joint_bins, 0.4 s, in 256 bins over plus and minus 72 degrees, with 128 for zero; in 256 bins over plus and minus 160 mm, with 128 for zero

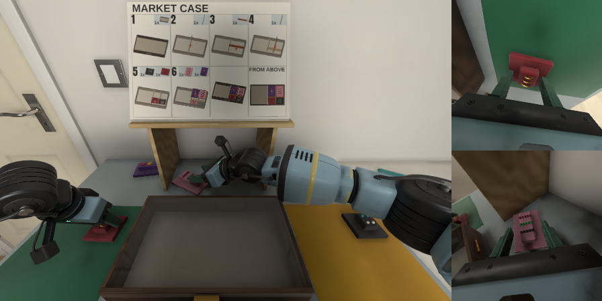R joints 118 17 -93 79 -99 24 6, 666 89 60, 44 75 -50, 86 -50 -1, 58. L joints 130 69 -99 123 -107 74 -126, 506 320 30, 36 -1 -93, 4 100 0, 55. Torso joints 298. Base. Head 0 32. Camera 236 0 420, 85 0 -53, 0 -100 0

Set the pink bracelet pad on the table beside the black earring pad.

127 125 128 125 127 127 127 134 128 128 128 128 128 128 128 127 128 128 128 128 128 128
